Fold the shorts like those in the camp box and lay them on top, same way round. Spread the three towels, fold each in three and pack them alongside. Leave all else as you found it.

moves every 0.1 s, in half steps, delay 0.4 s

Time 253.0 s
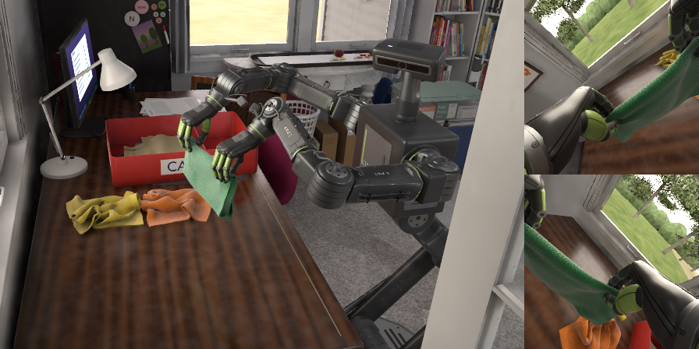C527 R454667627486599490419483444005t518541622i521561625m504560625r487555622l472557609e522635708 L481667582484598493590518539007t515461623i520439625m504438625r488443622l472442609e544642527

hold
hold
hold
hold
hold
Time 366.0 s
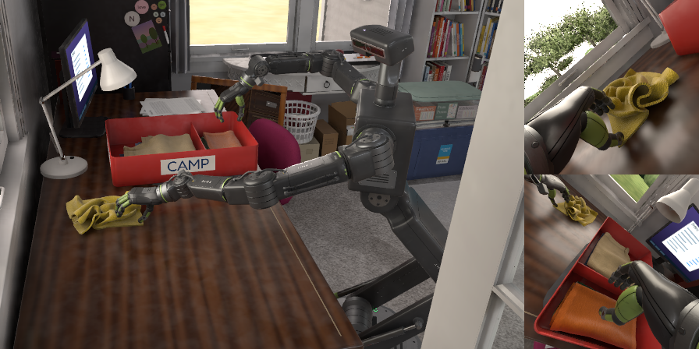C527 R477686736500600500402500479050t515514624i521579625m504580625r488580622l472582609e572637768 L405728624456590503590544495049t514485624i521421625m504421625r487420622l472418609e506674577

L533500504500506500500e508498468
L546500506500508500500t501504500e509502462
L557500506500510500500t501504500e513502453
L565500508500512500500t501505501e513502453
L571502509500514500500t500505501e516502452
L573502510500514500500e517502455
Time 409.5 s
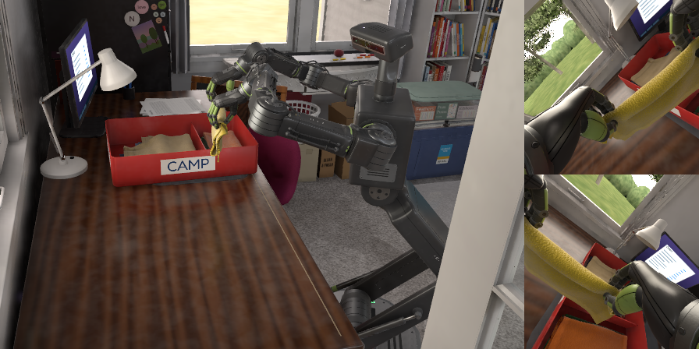C527 R466666726483598497403483481006t519541622i521563625m504562624r487558622l472559609e556652772 L472666674483598500598517498006t513460622i521439625m505438625r487443622l473441609e508627595

B504443520
B504447518
B504453516
B503460514
B502469511
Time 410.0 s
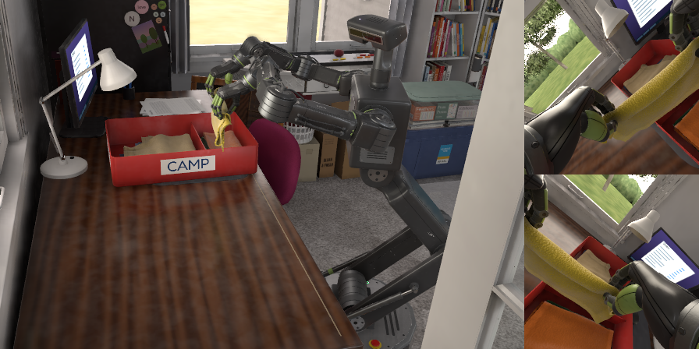C527 R463666749483598496405483473006t519541622i521563625m504562624r487558622l472559609e548652803 L473666697483598498598518506006t512460622i521439625m505438625r487443622l473441609e516627623

B501479508
Lr500501500 B501489504
hold
hold
hold
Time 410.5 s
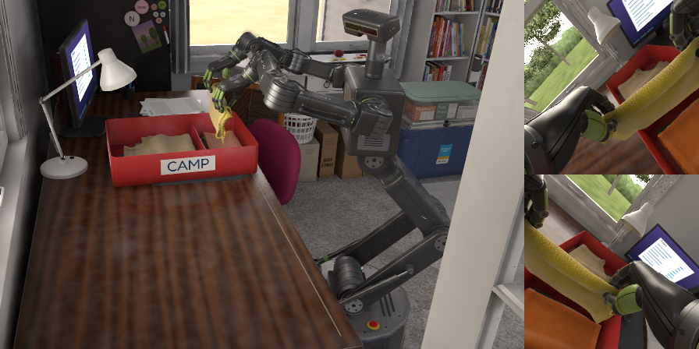C527 R460666762483598495407483469006t520541622i521563625m504562624r487558622l472559609e542651820 L473666711483598497598517511006t512460622i521439625m505438625r487443622l473441609e520627638

hold
hold
hold
hold
hold
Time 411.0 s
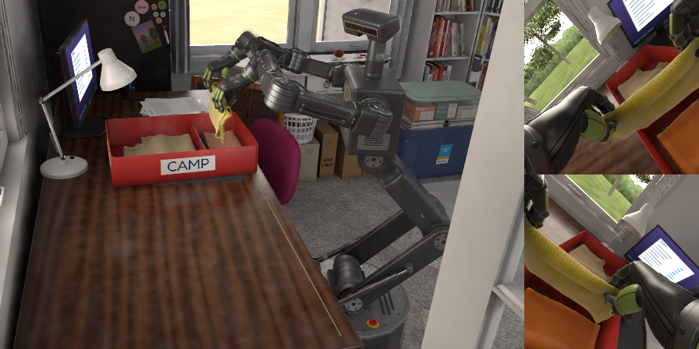C527 R460666762483598495407483468006t520541622i521563625m504562624r487558622l472559609e542651821 L472666710483598498598517511006t512460622i521439625m505438625r487443622l473441609e520627639

hold
hold
L503498499
hold
hold
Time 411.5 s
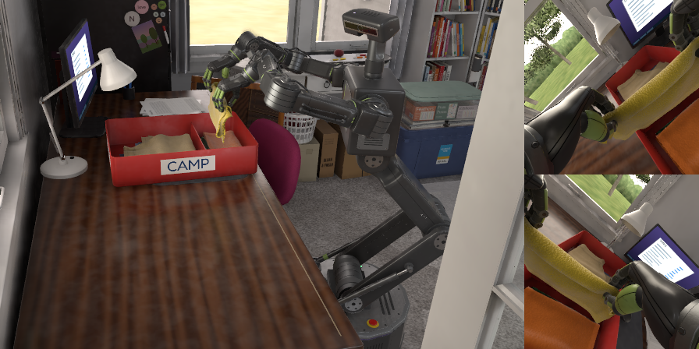C527 R460666762483598495407483469006t520541622i521563625m504562624r487558622l472559609e542652821 L473666711483598498598518511006t512460622i521439625m505438625r487443622l473441609e520627640

hold
hold
hold
hold
hold
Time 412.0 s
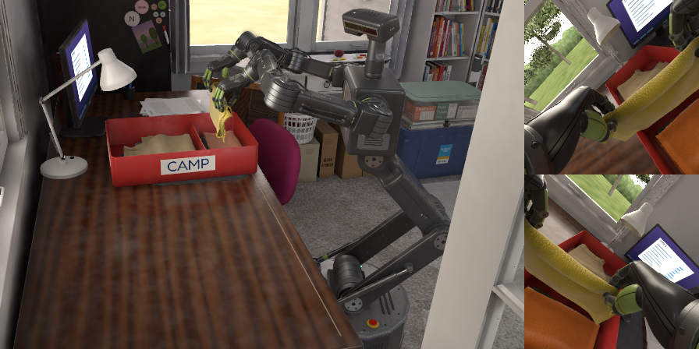C527 R460666763483598495407483469006t520541622i521563625m504562624r487558622l472559609e542652821 L473666711483598498598518511006t512460622i521439625m505438625r487443622l473441609e520627640

hold
hold
hold
hold
hold
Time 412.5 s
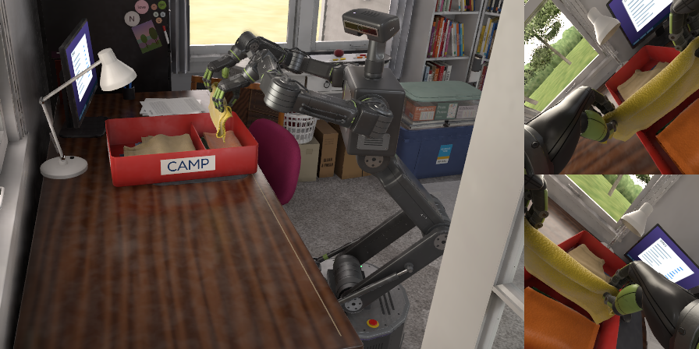C527 R460666762483598495407483469006t520541622i521563625m504562624r487558622l472559609e542652821 L473666711483598498598517511006t512460622i521439625m505438625r487443622l473441609e520627640

hold
R490498517500498500500 L492498518500498500500
R473500538500496500500 L481500540500494500500
R459506556500494500500 L472506560500492500500
R453510562500494500500 L468512569502490501500
R465516548499494502500 L476518553502490501500
R477522525499494502500 L486524526502492501500
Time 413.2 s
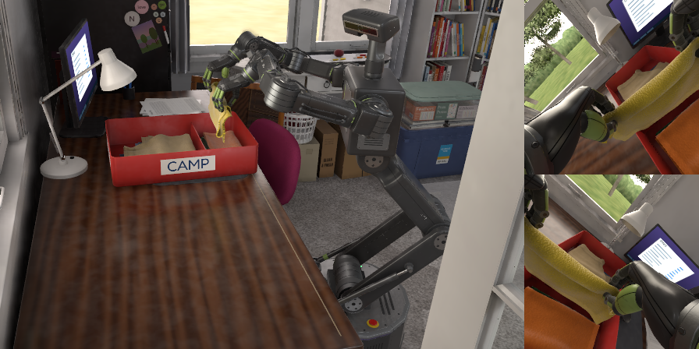C527 R458666765484599495407483468006t520541622i521563625m504562624r487558622l472559609e542652821 L471666714483598498598517512006t512460622i521439625m505438625r487443622l473441609e519627645

R490540507 L493540506
R495556496503500499500 L497560497500498500500e494526508
R498572495 L497572497
R499574497 L499574497501500498500
R502564501501500498500 L503562499502500496500
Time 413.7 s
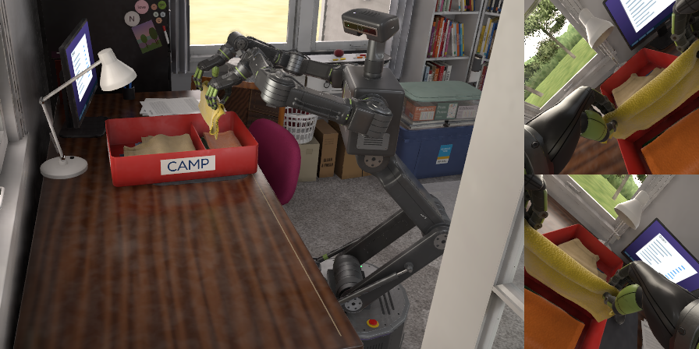C527 R449671777484598493409483463006t520541622i521563625m504561624r487558622l472559609e542654821 L465670727484599497597517520006t512460622i521439625m505438625r487443622l473441609e517630659

R504546500502500496500 L505546498502500496500
R513532500503500495500e502506501 L513534501502500496500
R522526501503500493500e505502504 L519526502502500492500
R524522505504500491500e505502504 L524522505502500490500
R526524506505498489500e505502504 L528526506503500488500
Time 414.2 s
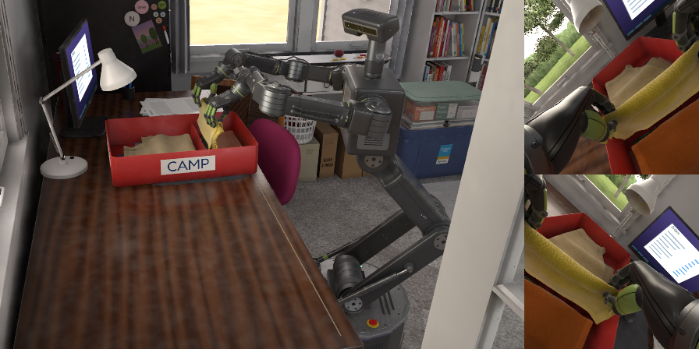C527 R448689777486599494408484463006t520541622i521563625m504561624r487558622l472559609e543662821 L464689727485599497597515521006t512460622i521439625m505438625r487443622l473441609e516639659

R530526507506498487500 L530526507504500486500t505488496
R532526508506500487500 L532526506502500486500
R532528506505500485500 L532528506502500486500m500505498
R532528506505500485500 L532530508503500484500i499509497e500516504
R530528507508500484500i500490497 L530528507503500484500e501512503
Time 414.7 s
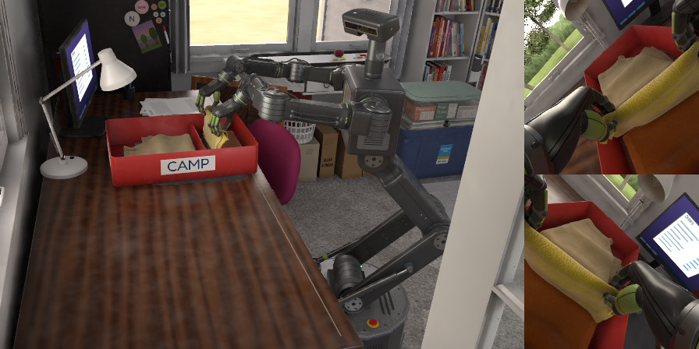C527 R453697778493600497408493462006t520541622i521563625m504561624r487558622l472559609e545663823 L469697728493600499598507521006t512460622i521439625m505438625r487443622l473441609e515644659

R530528507508500484500 L528528506503500484500
R529530505507500485500 L528530506505500485500
R526530506507500485500 L526528506505498485500
R524528505507500485500 L527528504503498484500l500501500
R522526504507500485500 L522526504502500486500
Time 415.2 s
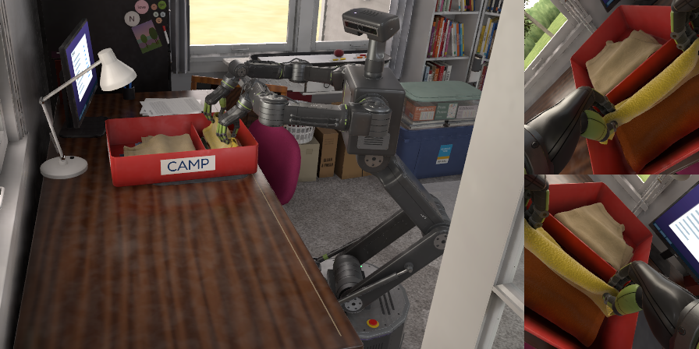C527 R463706781508600503408509462006t520540622i521563625m504561624r487558622l472559609e547664824 L478706731508600501598492520006t512461622i521440625m505438625r487443622l473441609e515650660

R518522504505500489500 L518522504503502488500m500505499
R514516502503500493500 L514516502502500490500t505486495
hold
R504500500501500498500 Lr500501500
Lm500505498
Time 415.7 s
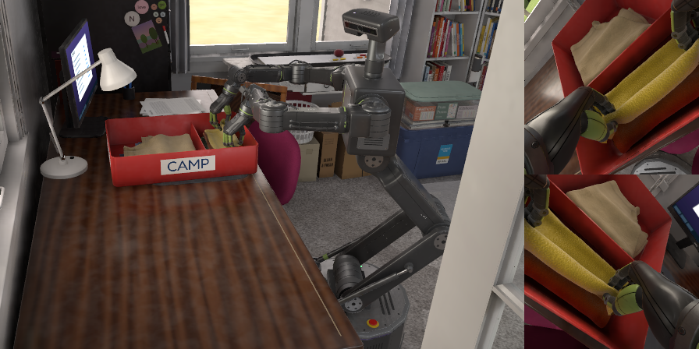C527 R469714783520598509410522463007t519540622i521562625m504561624r487558622l472559609e547665824 L484714733521598504595478521007t512461623i521440625m505439625r487443622l473442609e515654661

hold
hold
hold
R502496496 L502498496
R500496496
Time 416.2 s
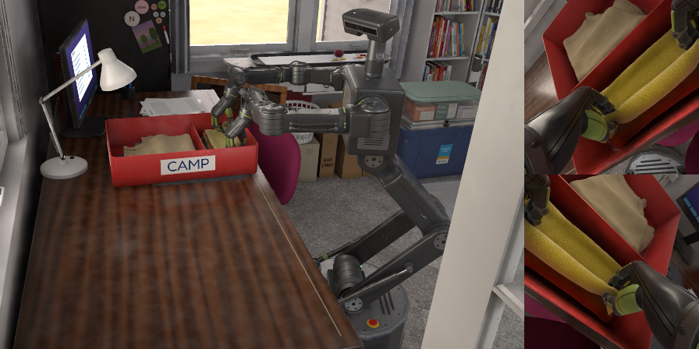C527 R471716784524597510410526464007t519540622i521562625m504561624r487558622l472559609e547665824 L486716733525597505594474520006t512461623i521440625m505440625r487444622l473442609e515656661

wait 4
Rt497509497i500492498r500501500l500501500 L503500497t504488496i499507498m500504499r500499500l500499500
R503500497t497500499i500497499m500502500r500505500l500505500 Lt504497499i500502499m499500500r500495500l500495501
Rt496485501i500508500m500510501r500512500l498514500 L503500499t503513501i500490500m499490500r500489500l498486501
R504500500t496487501i500506500m500506501r500509499l500510500 L503500499t503510501i500494500m500495500r500491500l500492500
Rt496480502i500513501m500511501r501509499l501510500 Lt502519501i500485500m500487500r500486500l500487500
R504494500t498488501i500508500r500508500l501507500 L505496498t501513500i500491500m500492500l501491499
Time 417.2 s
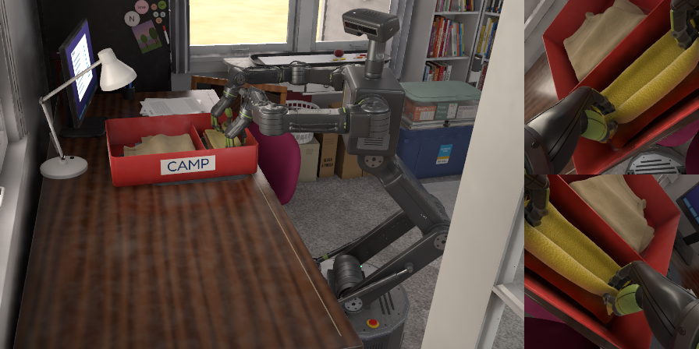C527 R470716783524597510410526464007t519540622i521562625m504561624r487558622l472559609e547665824 L486716733525597505594474520006t512462623i521440625m505440625r487444622l473442609e515656661

R505486498t499493500i500505500m500505500 L505486498t500508500
R505478498t500499500 L504478500i500499500
R503470499 L504470500
R503462499 L504462500
R504448500498500504500 L503450497500500504500e498468499
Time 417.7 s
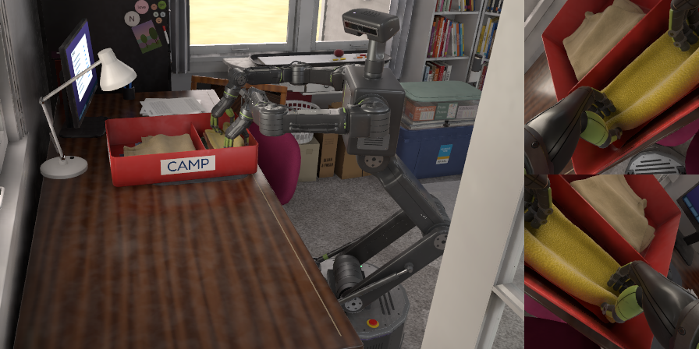C527 R471716784524597510410526464040t514519624i521574625m504574625r488573622l472575610e547665824 L487716733526597505594474520040t515481624i521426625m504426625r487427622l472425609e515656661

R505434498497500507500t500498500i500502500m500503500r500503500l500503500 L503436497498500508500t500502500i500498500m500498500r500497500l500497500
R503422499494500513500e511470514 L503422497498500514500
R501414498493500519500t501496500i500505500m500505500r500505500l500505500e517472517 L501416498495500520500t500504500i500495500m500496500r500495500l500496500
R497418497492500523500e514480513 L495418496494500523500l500497500
R492426494490500522500 L494428495494502522500
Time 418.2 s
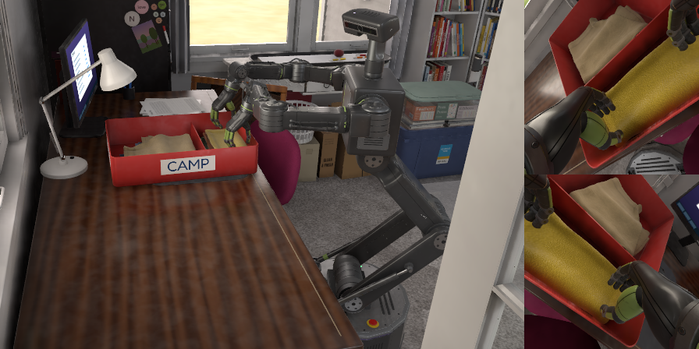C527 R471708784523597509410525464041t515519624i521574625m504574625r487575622l472577610e547663825 L487708734524597505595475520041t515481624i521426625m504425625r487426622l472423609e515652660

R489438495492500516500t500499500 L490440493496500518500
R489450495496500514500 L490450493498500514500
R494470495 L495470497498500508500
R499488497498500504500
hold
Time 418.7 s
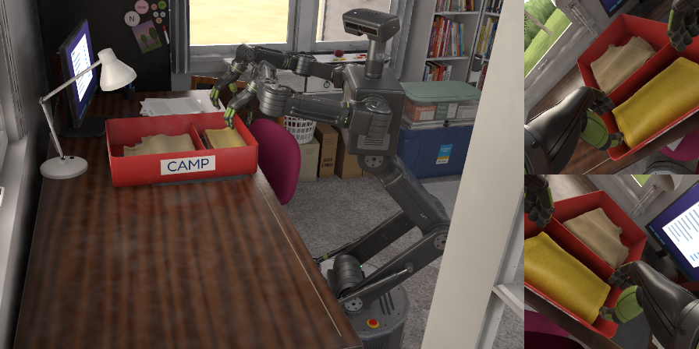C527 R470687783506600503407507463049t515515624i521579625m504579625r487580622l472582610e551657829 L485688733507600501598493521049t515485624i521421625m504421625r487420622l472418609e516639661

hold
L502498496
L502498496
R508496497t500488500i500512500m500512500r500512500l500510499 L506496496t500512500i500489500m500488500r500488500l501492500
R516494499t500480500i500517500m500520500r500519500l500517496 L516494494502502501500t500520500i500483500m500480500r500481500l500484497
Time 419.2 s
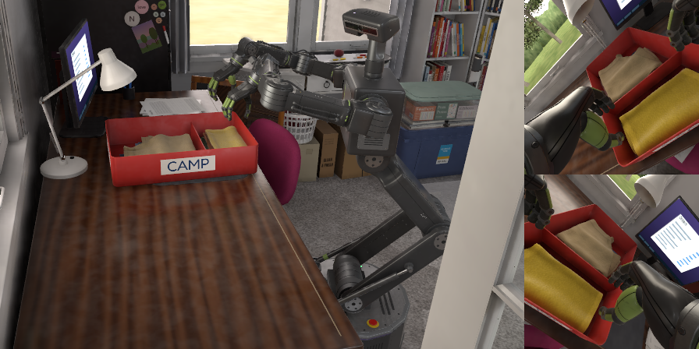C527 R468681783500600500407500463050t515514624i521579625m504580625r487580622l472582610e552656829 L483681733500600500598500521049t515485624i521420625m504421625r487420622l472418609e516635661

R529490500500502500500i500515500r500518500 L526490492i500485500r500482500
R541486502500506500500i500510500l500508497 L536486488500504500500t500511500i500490500l500491496
R552482502500508500500l500504498 L546482486500506500500e503482488
R562478505500508500500 L558478485500506500500e508464484
R568476505501506498500 L563476483500506500500e511456485
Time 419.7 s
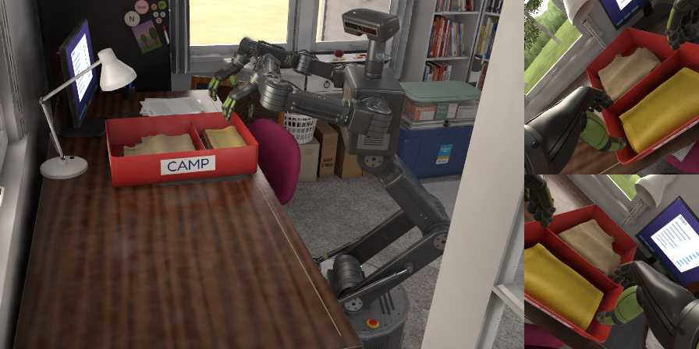C527 R470680783500600500407500463078t515501625i521593625m504594626r487594622l472594607e553655830 L485680732500600500598500520077t515499624i521408625m504407625r487406622l472406608e516635661

R571476504501508498500 L564476481500506500500e516450485
R569476503500508500500 L564478481498506499500e517452488
R568476505500508500500 L563478483498506499500e516458490
R565478504501508498500 L558478485501506498500e518456491
R556482504501506498500 L551482486501506498500e517460492
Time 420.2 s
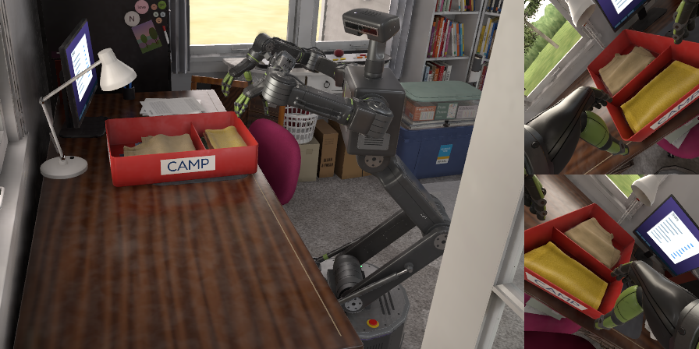C527 R485676784500600500405500469090t515494624i521600625m504599625r487600622l472600605e563653835 L499676729499600501599501515090t515506624i521401625m504401625r487400622l473404606e518628656

R543486502500504500500 L539486487
R532490502498504499500 L528490491500502500500
R520492500 L519492493500502500500
R510494498
hold
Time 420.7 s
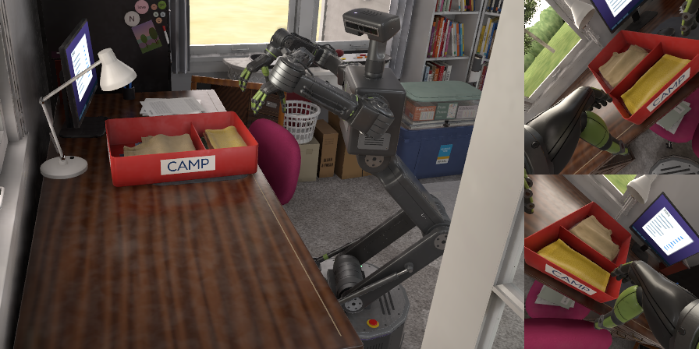C527 R502670786499600500403500476090t515494624i521600625m504599625r487600622l472600605e575650840 L514671725500600500600500510090t515506624i521401625m504401625r487400622l473404606e523616653

hold
hold
hold
hold
hold
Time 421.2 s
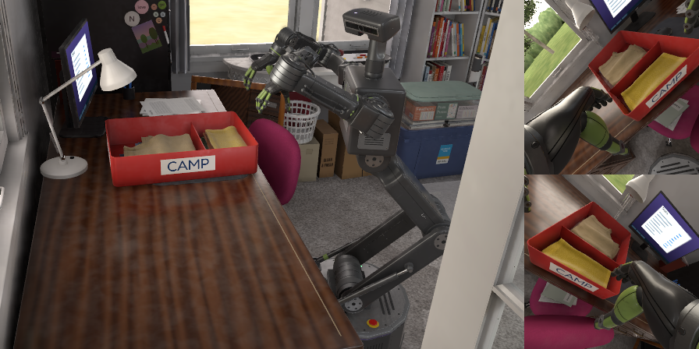C527 R505669786500600500403500477090t515494624i521600625m504599625r487600622l472600605e579650841 L517670724500600500600500509090t515506624i521401625m504401625r487400622l473404606e523614652

hold
hold
hold
hold
hold
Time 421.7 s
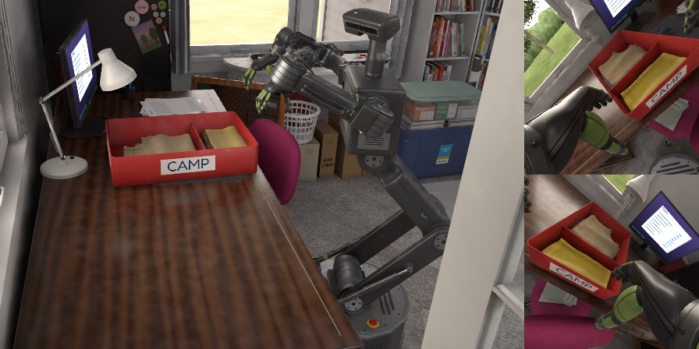C527 R505669786500600500403500477090t515494624i521600625m504599625r487600622l472600605e579650841 L517670724500600500600500509090t515506624i521401625m504401625r487400622l473404606e523614652

hold
hold
hold
hold
hold
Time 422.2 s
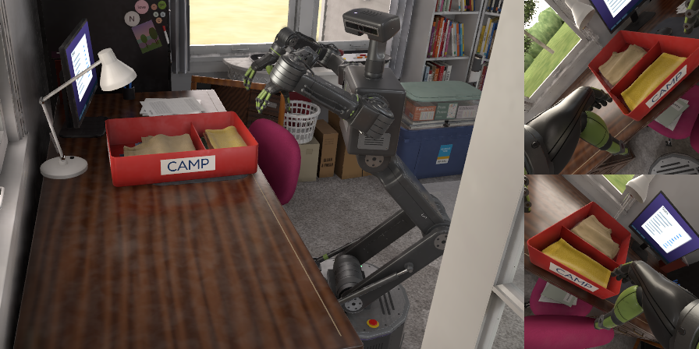C527 R505669786500600500403500477090t515494624i521600625m504599625r487600622l472600605e579650841 L517670724500600500600500509090t515506624i521401625m504401625r487400622l473404606e523614652

done
